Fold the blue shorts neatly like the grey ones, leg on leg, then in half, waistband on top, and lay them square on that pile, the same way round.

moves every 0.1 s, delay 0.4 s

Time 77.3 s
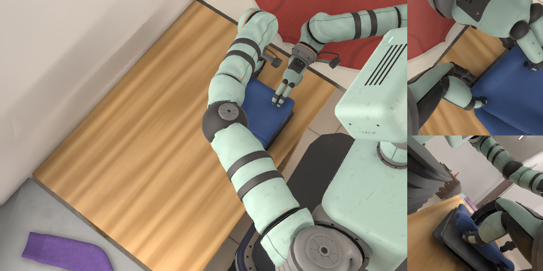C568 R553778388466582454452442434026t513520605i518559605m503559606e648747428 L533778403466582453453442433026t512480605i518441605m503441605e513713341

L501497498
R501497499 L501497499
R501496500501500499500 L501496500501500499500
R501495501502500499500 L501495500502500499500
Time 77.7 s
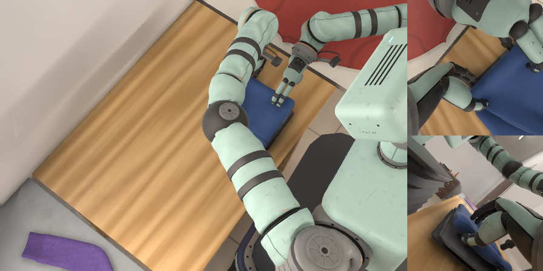C568 R553777388466582454452442434034t513516605i518563606m503563606e649747429 L533777403466582453453442433035t512485605i518436605m503436605e513712342

R502494501503500498500 L502494501503500498500
R503492502503500497500 L503492503504501497500e499494500
R503489503504500497500 L503489503504500497500e497493499
R504487504505500497500 L503487503505500497500e495494498
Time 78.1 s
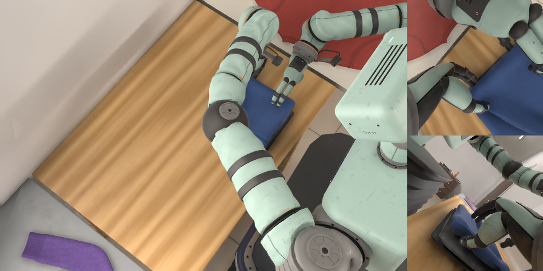C568 R553777388466582454452443433043t513511605i518567606m503567606e649746429 L533776404467582454452443433044t512489605i518433605m503432605e513712342

R503486503506500496500 L504486503506500496500e494492497
R502485502506500496500 L503485502506500496500
R503486502506499496500 L502485501506500496500
R502486502505500496500 L502486501505500496500
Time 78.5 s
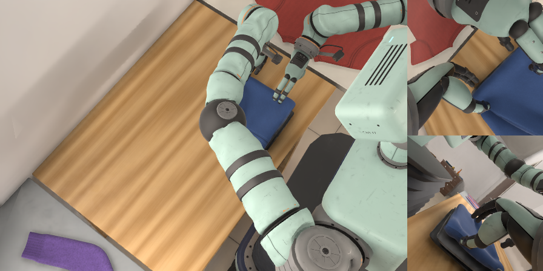C568 R555774390470586458450448431043t513511605i518567606m503567606e649740432 L534774405470586458450448430044t512489605i518433605m503432605e511710341

R502487500504500497500 L501487501505500496500
R502488500504500498500 L501488500504500497500
R501490500503500498500 L501490499503500498500
R500494499502500498500 L501493499
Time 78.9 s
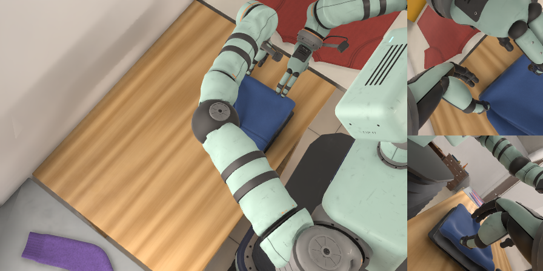C568 R556768392475591466447458426043t513511605i518567606m503567606e648731436 L536768407475591466447458426044t512489605i518433605m503432605e507706339

L501496499501500499500
R500498499
L500499498
hold
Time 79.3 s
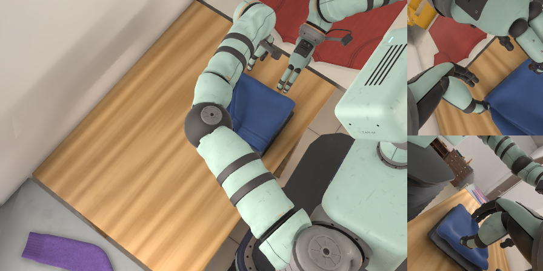C568 R557764393479594472445465424043t513511605i518567606m503567606e647724438 L536763408479594472445465424044t512489605i518433605m503432605e504705337

Rt500498500i500502500m500502500 Lt500502500i500498500m500498500
R501498499 L500498498
R501497499 L499497498i500498500
R500496499501500500500t500497500i500503500m500503500 L498495497501500499500t501503500i500497500m500498500
R499495500502500499500 L496494496502500499500
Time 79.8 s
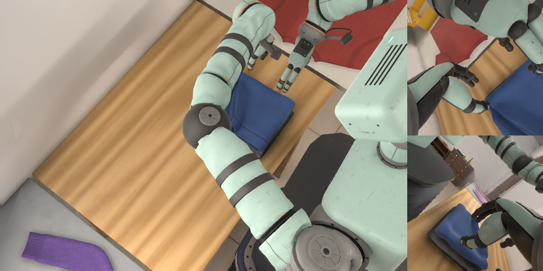C568 R556763393480594472445466424043t513511605i518567606m503568606e647723439 L536763408480594472445466424044t512489605i518433605m503432605e504705336

R499495500t500496500i500504500m500503500 L495493494502500499500t500503500i500497500m500497500
R500494500502500499500m500502500 L493492493502500498500
R500493501502500499500t500496500i500503500m500503500 L491492492503500498500t500503500i500497500m500496500
R499493502502500499500i500503500m500503500 L489491490503500498500m500498500
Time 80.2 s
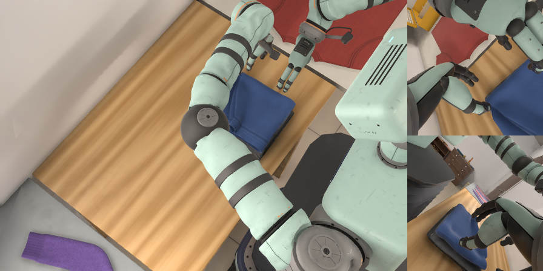C568 R556762394480594474445467423050t513508605i518571606m503571606e646722439 L535762408481594474445467423050t513492605i518429605m503429605e502704335

R498492503503500498500t500496500i500503500m500504500 L487491487503500498500t500504500i500496500m500496500
R498491503503500498500i500503500 L485491485503500498500m500498500
R498492503503500498500t500497500i500503500m500503500 L482491483503500497500t500504500i500496500m500496500
R498492504503500498500t500497500i500504500m500504500 L480491481503500497500
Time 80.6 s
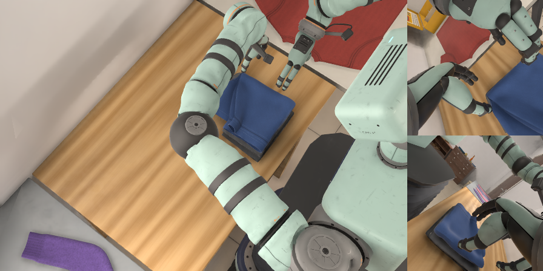C568 R556760394482595476444470423056t513505605i518574606m503573606e646719440 L532759405483596477444471422055t513494605i518427605m503426605e498704332

R497491505503499498500t500497500 L478491479503500497500t500504500i500497500m500496500
R496491505503500498500t500496500i500503500m500504500 L476493476503500497500i500497500e480500470
R496492506503500498500i500503500 L473493474504500497500t500504500i500497500m500497500
R496492506503500498500t500496500i500503500m500503500 L471493472504500497500i500497500m500497500
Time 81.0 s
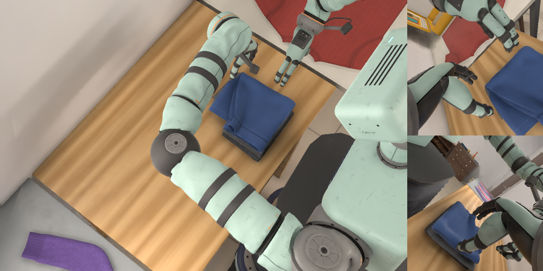C568 R555757397485597480444475421063t512501605i518577606m503577606e644716441 L525756399487597482443478421063t513498605i518422605m503423605e489703323

R496492506503500498500i500503500m500503500 L470494470503500497500t500503500i500497500m500497500
R496492507503500498500t500497500i500503500m500504500 L470496469503500498500t500503500i500497500m501497500
R495493507503500498500 L469496469503500498500t500503500i500497500m501497500
R495494506502500498500t500497499i500503499m500504499 L468497469502500497500t500503500m500497500
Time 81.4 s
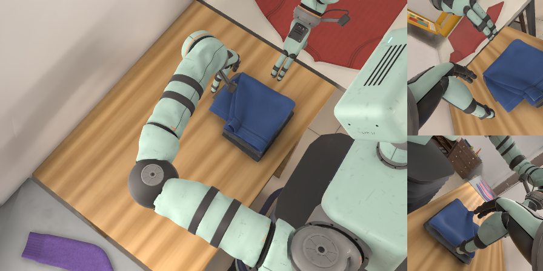C568 R553754400488598484443480420072t512497605i518582606m503581606e641713442 L513753389491599489442485420071t513503605i518419605m503419605e480704309

R495494507502500499500 L469498469502500497500t500502500i500498500m500497500
R496494507503500499500t500497499i500503499m500503500 L471498470502500498500t500503499i500498499m500497499
R496494506t501497499 L473498472502500499500i500498499m500497500
R496495505502500499500t501499500i500503499 L475499475502500498500t500502499i500497499m500497500
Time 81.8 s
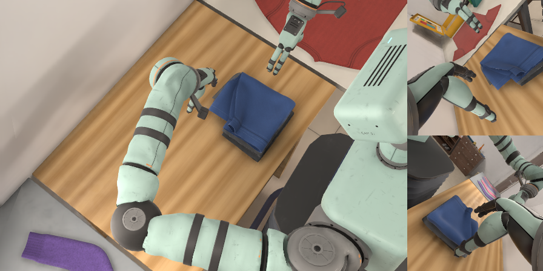C568 R551752404491599488443485419079t512494605i518586605m503585606e638712443 L499752376495600494442492419079t512507604i518414605m504415605e473706292

R497496504502500499500t500499500i500502499m501501500 L479499479502500498500
R498497503501500499500t500499500 L483499482
R499497502501500499500 L489499487
R500497501 L493499492500500500500
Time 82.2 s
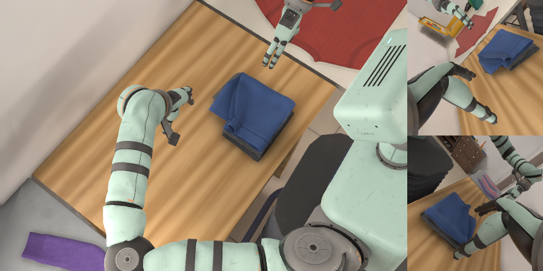C568 R549750407493599491442489419080t513490603i518588605m503589605e635712444 L487751364498600498442497419080t513509604i518415605m504412605e471709276

Ri500503499
hold
L501498499
hold
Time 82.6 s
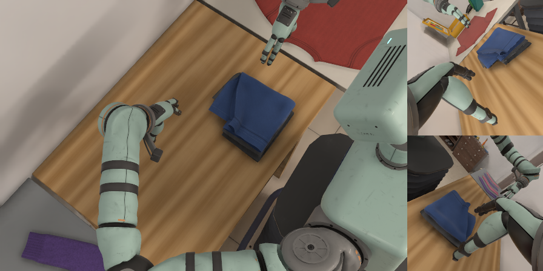C568 R548749409495600493442491419080t513489603i518586605m504590605e633712445 L480751357500600500442499419080t512510603i518411604m504410605e472710268

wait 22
L504499500
L509500500
L516502500
L522503501
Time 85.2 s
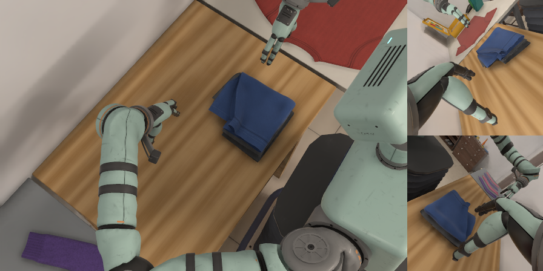C568 R548749409495600493442491419080t513489603i518588605m504590605e633711445 L479751357500600499442499419080t512510603i518411604m504410605e472710267

L527504502
L530506502501500499500
L532508502e500502505
L532510502
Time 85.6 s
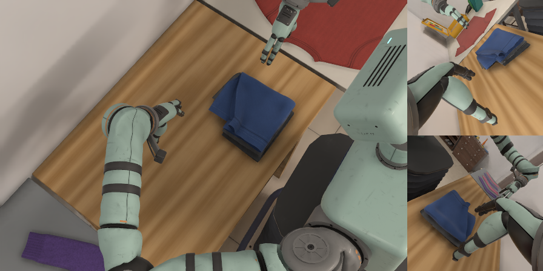C568 R548749409495600493442491419080t513489603i518588605m504590605e633711445 L483752357499600499442499419080t512510603i518411604m504410605e472710267

L531511502
L529513502
L526513501
L523513500
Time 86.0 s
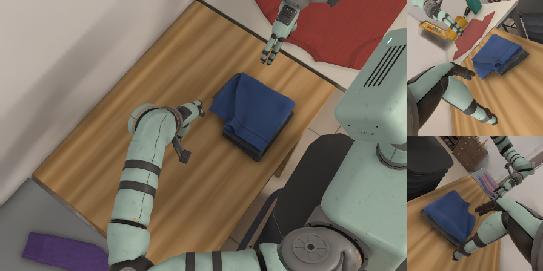C568 R548749409495600493442491419080t513489603i518588605m504590605e633711445 L496756358500600500442500419080t512510603i518411604m504410605e472711269

L519513500
L514513500
L510511499
R500499499 L508509499
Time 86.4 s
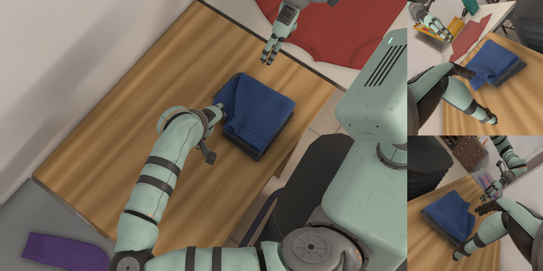C568 R548749409495600493442491419080t513489603i518588605m504590605e633711445 L508762360500600500442500419080t512510603i518411604m504410605e472714272

L505508499
L503506499
L502504499
L501503499
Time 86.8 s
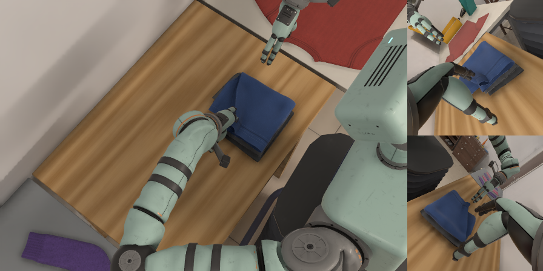C568 R548749409495600493442491419080t513489603i518588605m504590605e633711445 L515768360500600500442500419080t512510603i518411604m504410605e472719275

L500503499
L499504499
L499505500
L499506500
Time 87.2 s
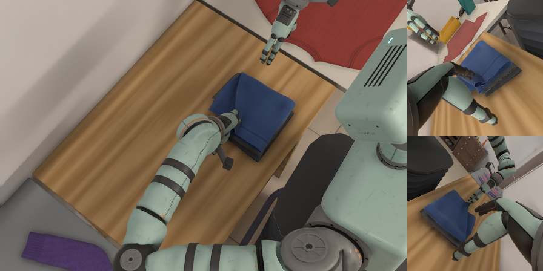C568 R548749409495600493442491419080t513489603i518588605m504590605e633712445 L516771360500600500442500419080t512510603i518411604m504410605e473721275

L499506500501499500500
L500506500
L500506499500500500500
L499505499
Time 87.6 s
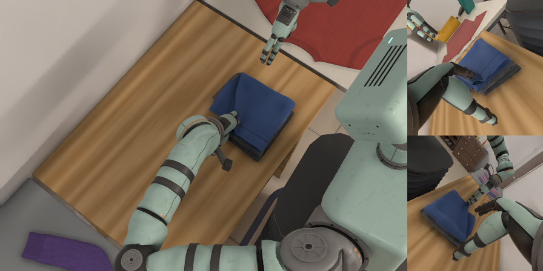C568 R548749409495600493442491419080t513489603i518588605m504590605e633712445 L516774360500600500442500419080t512510603i518411604m504410605e473723275

L500504500
L500504500
L500503499
L500501499
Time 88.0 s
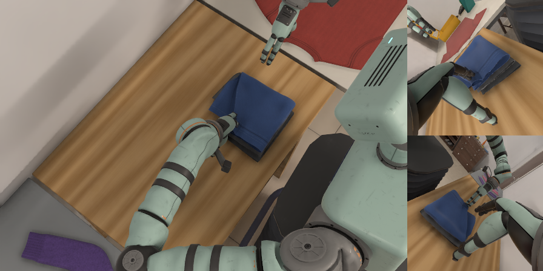C568 R548749409495600493442491419080t513489603i518588605m504590605e633712445 L515777360500600500442501418080t512510603i518411604m504410605e473725275

L500500499
hold
hold
hold
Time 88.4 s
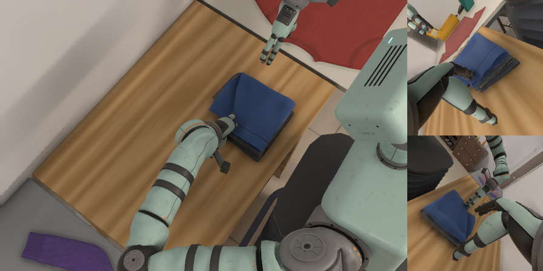C568 R548749409495600493442491419080t513489603i518588605m504590605e633712445 L515779361500600500442501418080t512510603i518411604m504410605e474726275

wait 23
L500500499
L500501500
L500501500
L499500500
L499500500
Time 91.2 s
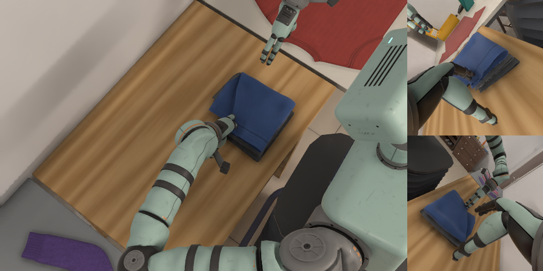C568 R548749409495600493442491419080t513489603i518588605m504590605e633712445 L515780361500600500442501418080t512510603i518411604m504410605e474726275

L499500500
hold
L499499499
hold
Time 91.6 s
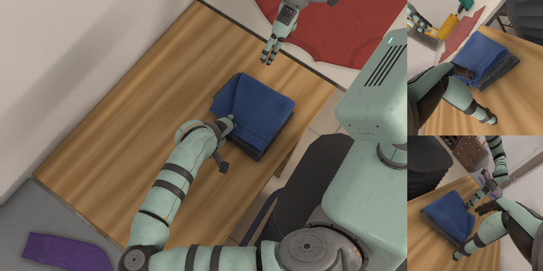C568 R548749409495600493442491419080t513489603i518588605m504590605e633712445 L515781361500600500442501418080t512510603i518411604m504410605e474727276

hold
hold
hold
hold
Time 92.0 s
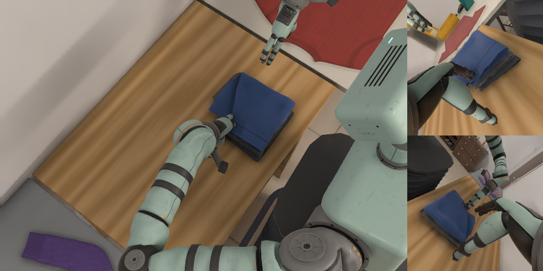C568 R548749409495600493442491419080t513489603i518588605m504590605e633712445 L514781361500600500442501418080t512510603i518411604m504410605e474727276

L500497499
L500495499
L501493499
L501491499
L500488499
L500485499
L500484499
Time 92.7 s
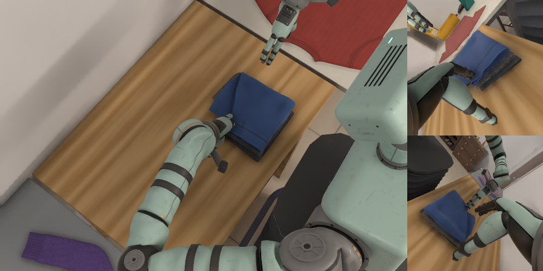C568 R548749409495600493442491419080t513489603i518588605m504590605e633712445 L514780361500600500442501418080t512510603i518411604m504410605e474727276

L499483498
L497482498
L496481497
L495481497
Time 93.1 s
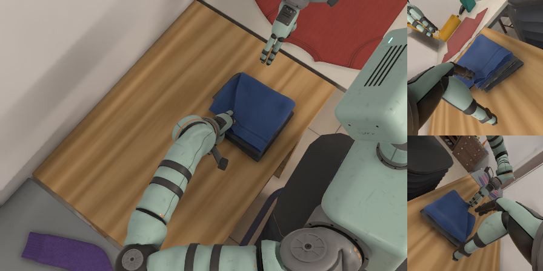C568 R548749409495600493442491419080t513489603i518588605m504590605e633712445 L514774361500600501442501418080t512510603i518411604m504410605e473722276

L493482496
L491482496
L490482496
L488483494
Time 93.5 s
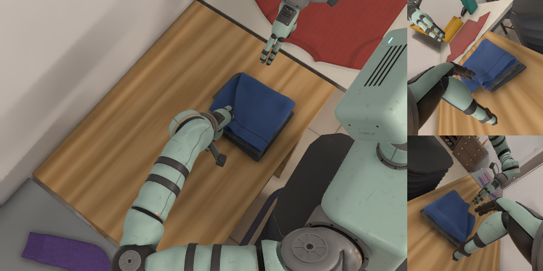C568 R548749409495600493442491419080t513489603i518588605m504590605e633712445 L512767361500600501442501418080t512510603i518411604m504410605e472718275

L486484493
L483485493
L481487492
L481488491
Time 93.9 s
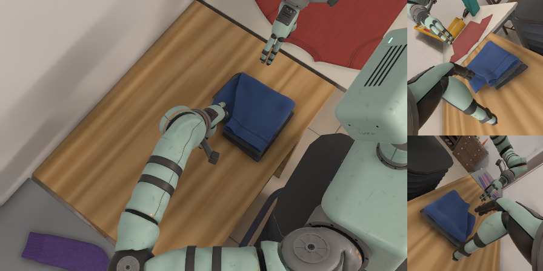C568 R548749409495600493442491419080t513489603i518588605m504590605e633712445 L508759359500600501442501418080t512510603i518411604m504410605e472713272

L479489490
L479490490
L479491491
L480492491
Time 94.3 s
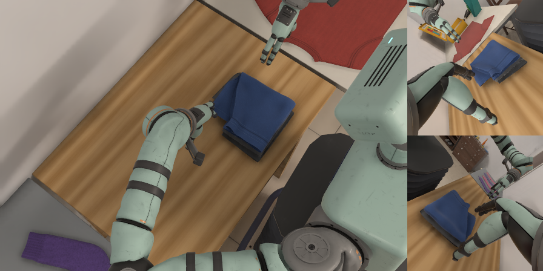C568 R548749409495600493442491419080t513489603i518588605m504590605e633712445 L500754357500600501442501418080t512510603i518411604m504410605e472710268

L481493491
L483494492
L486495493
L491497495
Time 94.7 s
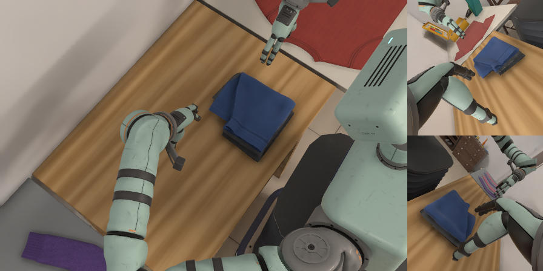C568 R548749409495600493442491419080t513489603i518588605m504590605e633712445 L490750353501600501442501418080t512510603i518411604m504410605e472708263

L495498497
L497498498
hold
hold
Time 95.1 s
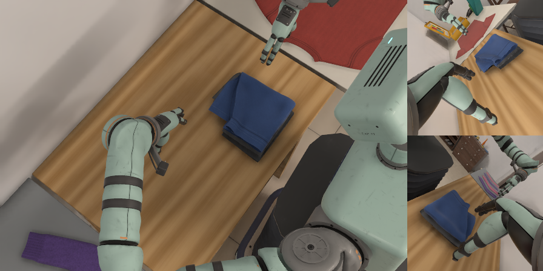C568 R548749409495600493442491419080t513489603i518588605m504590605e633712445 L483748350501600501442501418080t512510603i518411604m504410605e473707260

hold
hold
hold
hold
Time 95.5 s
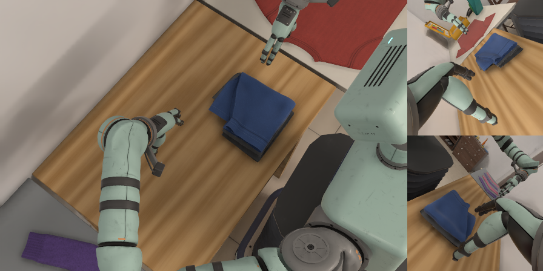C568 R548749409495600493442491419080t513489603i518588605m504590605e633712445 L482748349501600501442501418080t512510603i518411604m504410605e473707259

hold
hold
hold
hold
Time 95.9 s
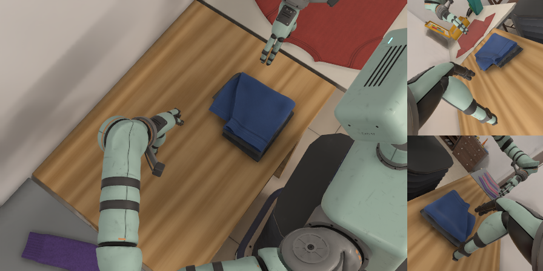C568 R548749409495600493442491419080t513489603i518588605m504590605e633712445 L482748349500600501442501418080t512510603i518411604m504410605e473707259

hold
hold
hold
hold
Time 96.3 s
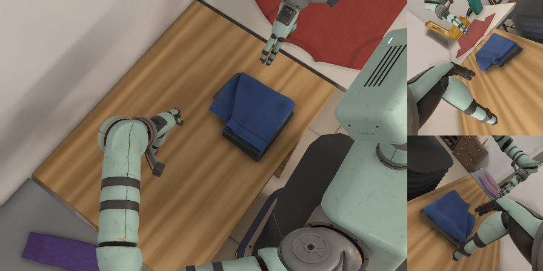C568 R548749409495600493442491419080t513489603i518588605m504590605e633712445 L482748349500600501442501418080t512510603i518411604m504410605e473707259

done
